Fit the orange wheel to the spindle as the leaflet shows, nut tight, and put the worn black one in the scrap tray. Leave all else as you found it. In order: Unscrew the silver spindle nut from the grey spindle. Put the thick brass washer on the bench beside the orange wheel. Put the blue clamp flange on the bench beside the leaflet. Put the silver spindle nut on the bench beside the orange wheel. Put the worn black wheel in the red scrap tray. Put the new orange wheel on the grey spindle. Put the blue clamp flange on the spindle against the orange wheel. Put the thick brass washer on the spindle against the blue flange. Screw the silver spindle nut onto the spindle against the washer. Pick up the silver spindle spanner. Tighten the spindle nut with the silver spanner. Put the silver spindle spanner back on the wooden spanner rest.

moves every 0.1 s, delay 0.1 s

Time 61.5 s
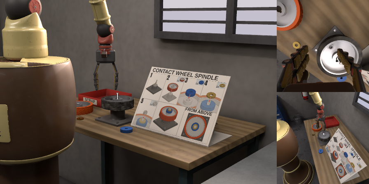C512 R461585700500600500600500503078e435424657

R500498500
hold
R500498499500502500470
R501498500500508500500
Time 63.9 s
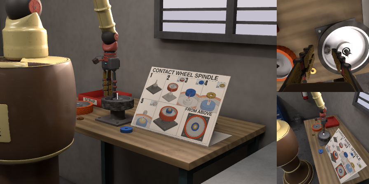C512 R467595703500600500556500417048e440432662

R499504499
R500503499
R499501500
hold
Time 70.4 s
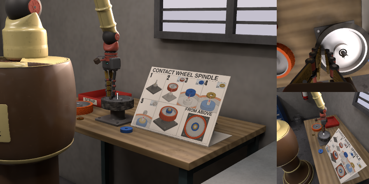C512 R468594701500600500562500421009e441432661

R500499498500500500496
hold
hold
hold
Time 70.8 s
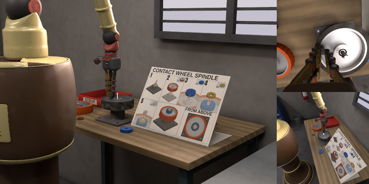C512 R468594701500600501562500421009e441432660

hold
hold
R499494499
R499488499
R500485499
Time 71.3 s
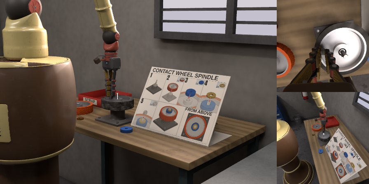C512 R468593701500600500562500421009e441431660

R500484499500498500500
R500481501500490500500
R499479505500481500500
R496491518500472500500
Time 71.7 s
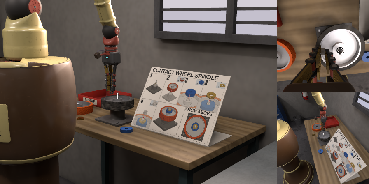C512 R468586701500600501569500428009e439427657

R494507531500465500500
R494518540499462500500
R493520542500462500500
R493519540501463500500
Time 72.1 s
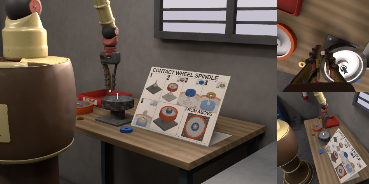C512 R466589715500600499596500471009e437431664

R493518536502465500500
R495518526502470500500
R497519515501475500500
R499516506501482500500
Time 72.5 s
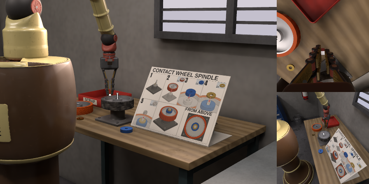C512 R463598729500600499598500519009e436442674

R500512501501488500500
R500506498501494500500
hold
hold
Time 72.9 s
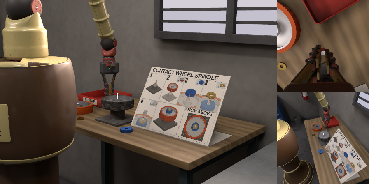C512 R463603730500600500594500534009e437447677

R500503499498500507500
R499509499495500514500
R499512499494500517500
R500512498494500517500
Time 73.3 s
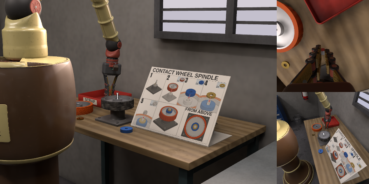C512 R462606730488599495593513534009e441451678

R499512498495500517500
R498512498495500517500
R497512498494500517500
R498511498494501517500
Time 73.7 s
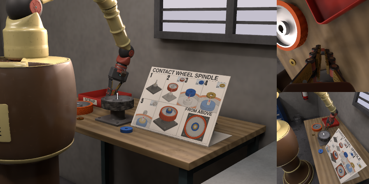C512 R462612730464592486586538532009e450465681

R499509498494501517500
R499507498495500517500
R498505499495500517500
R498504498495501515500
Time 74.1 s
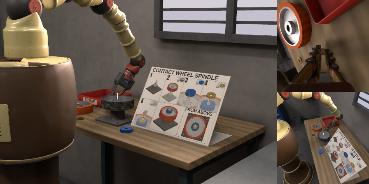C512 R462616730442579479574561528009e458485683

R498502498496501510500
hold
R498498499500500500500
hold
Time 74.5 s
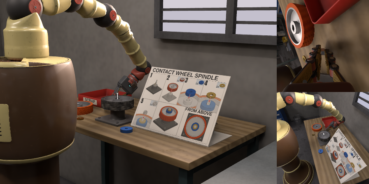C512 R462617730433570476566571524009e461499682

hold
R499500499
R499502499
R499503499
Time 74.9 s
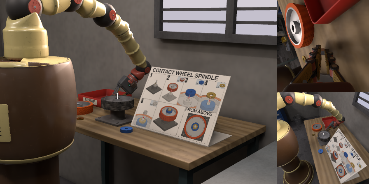C512 R462618730434571476566571524009e461499682

R499503499
hold
hold
hold
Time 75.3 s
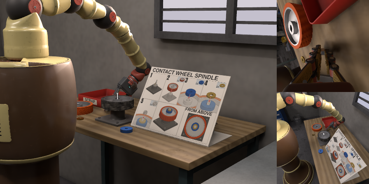C512 R462619730433571476566571524009e461501682

hold
hold
R497499498
hold
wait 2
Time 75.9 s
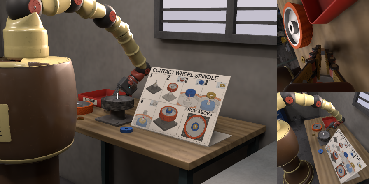C512 R461619730433571476566571524009e461500682

R498499499500500500510
R498499499500500500505
hold
hold
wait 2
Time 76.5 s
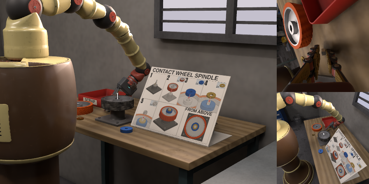C512 R461619730433571476566571524017e461501682

hold
hold
hold
hold
R499497499
